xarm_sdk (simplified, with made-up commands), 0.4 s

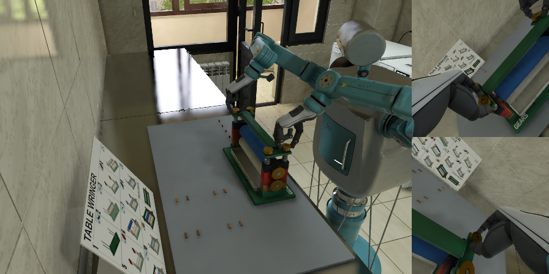R 510 -153 214, 1 0 -100, 99 -15 1, 13, tips 16 28 124, 15 66 125, 6 44 63. L 451 148 213, 0 0 -100, -99 15 0, 12, tips 16 -28 124, 16 -66 125, 7 -45 63. Base. Camera 889 865 713, -21 -84 -50, -97 25 -2
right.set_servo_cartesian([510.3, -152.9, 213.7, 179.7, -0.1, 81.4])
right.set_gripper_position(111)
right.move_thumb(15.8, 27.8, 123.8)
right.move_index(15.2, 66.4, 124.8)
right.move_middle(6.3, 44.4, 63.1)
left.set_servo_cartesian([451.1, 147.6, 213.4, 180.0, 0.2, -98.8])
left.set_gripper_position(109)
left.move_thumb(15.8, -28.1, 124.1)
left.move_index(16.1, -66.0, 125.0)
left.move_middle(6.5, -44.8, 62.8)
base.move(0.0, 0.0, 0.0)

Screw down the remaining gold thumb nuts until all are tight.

right.set_servo_cartesian([510.5, -152.7, 213.7, 180.0, -0.1, 113.3])
right.set_gripper_position(145)
right.move_thumb(15.5, 25.1, 123.9)
right.move_index(15.9, 68.2, 124.8)
right.move_middle(6.3, 44.4, 63.0)
left.set_servo_cartesian([452.2, 147.2, 213.4, 179.6, 0.3, -66.7])
left.set_gripper_position(142)
left.move_thumb(15.9, -25.4, 124.3)
left.move_index(14.8, -69.2, 125.1)
left.move_middle(6.5, -44.8, 62.7)
